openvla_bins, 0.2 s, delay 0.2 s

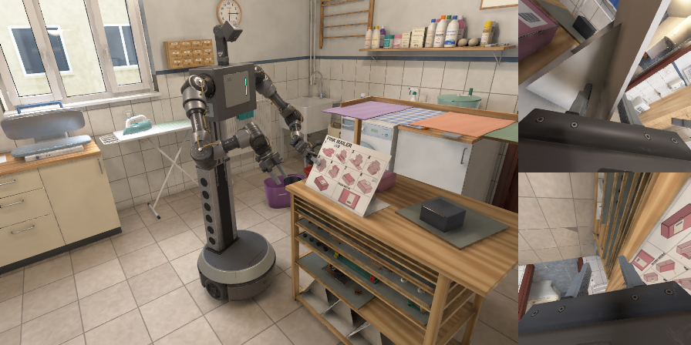R 106 30 1442, 55 83 13, 58 -49 65, 50. L 341 -40 1651, 40 51 -76, -77 -25 -58, 45. Base. Camera 1609, -6 -92 -40

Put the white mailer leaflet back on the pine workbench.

128 128 128 128 128 128 117 125 124 133 128 128 128 104 128 128 128
